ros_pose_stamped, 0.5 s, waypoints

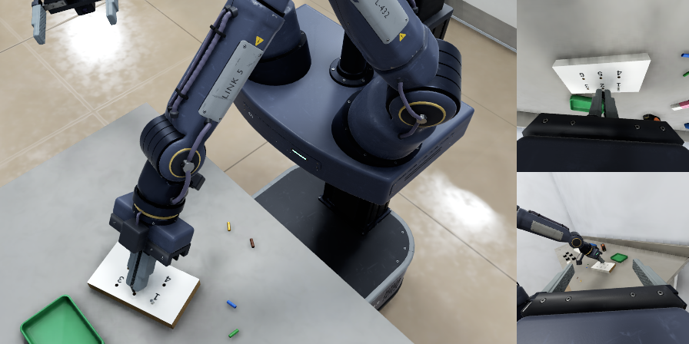R 410 -235 227, 53 84 -7, 82 -53 -20, 110. L 564 105 46, 49 9 -87, -18 98 0, 4. Camera 681 494 777, -41 -45 -79, -74 67 0
right_pose: {position: {x: 0.4099, y: -0.2351, z: 0.2274}, orientation: {x: -0.672, y: -0.289, z: -0.562, w: 0.387}}
right_gripper: {position: 0.1100}
left_pose: {position: {x: 0.5638, y: 0.1046, z: 0.0459}, orientation: {x: -0.086, y: 0.963, z: 0.023, w: 0.256}}
left_gripper: {position: 0.0039}

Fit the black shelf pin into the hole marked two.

right_pose: {position: {x: 0.4100, y: -0.2351, z: 0.2274}, orientation: {x: -0.672, y: -0.289, z: -0.562, w: 0.387}}
left_pose: {position: {x: 0.5642, y: 0.1042, z: 0.0390}, orientation: {x: -0.087, y: 0.963, z: 0.023, w: 0.256}}
left_gripper: {position: 0.0000}
